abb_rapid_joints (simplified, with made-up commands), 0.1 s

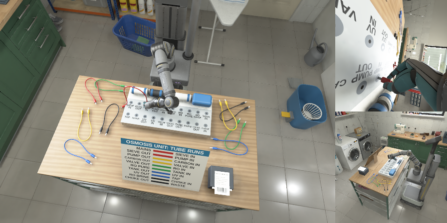R joints 9 38 31 78 -63 106 71, 469 -52 76, -61 -35 -71, 50 -87 1, 3, tips 13 29 104, 14 50 105, 5 38 53. Torso joints 467. Base. Camera 1072 141 1191, -45 -5 -89, -15 99 2
MoveAbsJ [8.8,37.7,31.0,78.3,-62.8,105.6,70.6], v10, fine, tool0;
g_MoveTo 2.8;
Set_thumb [12.6,28.5,104.5];
Set_index [13.6,49.9,104.9];
Set_middle [5.2,38.0,52.6];
Set_torso [466.8];
Set_base [0.0,0.0,0.0];

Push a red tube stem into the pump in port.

MoveAbsJ [8.5,38.2,30.9,77.4,-63.0,105.8,70.3], v40, fine, tool0;
g_MoveTo 0.1;
Set_thumb [15.6,39.5,100.5];
Set_index [15.1,39.7,101.2];
Set_middle [5.2,37.2,53.1];
